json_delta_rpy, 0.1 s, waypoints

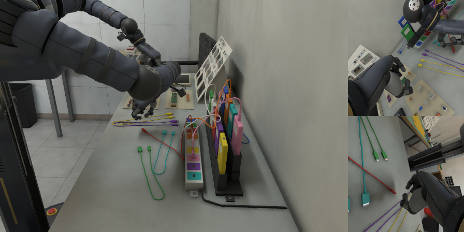R 373 56 796, -15 31 -94, -90 -43 0, 5, tips 18 32 106, 18 62 108, 7 43 74, -10 40 66, -22 39 60. L 441 260 913, 0 0 -100, -82 57 0, 14, tips 18 -26 106, 17 -68 108, 6 -43 74, -10 -40 65, -21 -39 60. Base. Camera 279 -889 1265, 21 88 -44, 97 -23 1

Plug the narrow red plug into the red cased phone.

{"right": {"position": {"x": -1.0, "y": 0.5, "z": -11.1}, "thumb": {"thumb_x": 0.0, "thumb_y": -0.2, "thumb_z": 0.1}, "index": {"index_x": -0.1, "index_y": 0.2, "index_z": 0.1}, "middle": {"middle_x": -0.1, "middle_y": -0.1, "middle_z": -0.7}, "ring": {"ring_x": -0.1, "ring_y": -0.6, "ring_z": -0.4}, "little": {"little_x": 0.8, "little_y": 0.1, "little_z": -0.7}}, "left": {"position": {"x": -0.7, "y": 0.6, "z": -0.2}, "thumb": {"thumb_x": -0.2, "thumb_y": 0.2, "thumb_z": 0.1}, "index": {"index_x": 0.1, "index_y": -0.6, "index_z": 0.6}, "middle": {"middle_x": 0.0, "middle_y": 0.2, "middle_z": -0.4}, "ring": {"ring_x": 0.0, "ring_y": 0.0, "ring_z": 0.2}, "little": {"little_x": 0.2, "little_y": -0.6, "little_z": 0.0}}, "base": {"forward": 0.1, "left": 0.0, "turn_left": 0.0}}
